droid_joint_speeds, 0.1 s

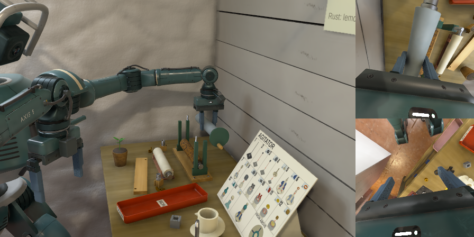R joints 105 27 -79 126 111 -96 102, 283 -57 276, 0 0 -100, 0 100 0, 110. L joints 79 85 -74 64 88 -94 107, 367 663 179, 1 -2 -100, -78 -62 0, 39. Torso joints 247. Base. Camera 809 -575 675, -40 86 -33, 91 42 1

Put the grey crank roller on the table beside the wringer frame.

[-0.02, 0.00, -0.01, 0.01, -0.02, 0.01, 0.00, 0.00, -0.21, -0.41, -0.30, -0.69, 0.27, 0.50, -0.39, 0.73, 0.008, 0.000, 0.000, 0.00]
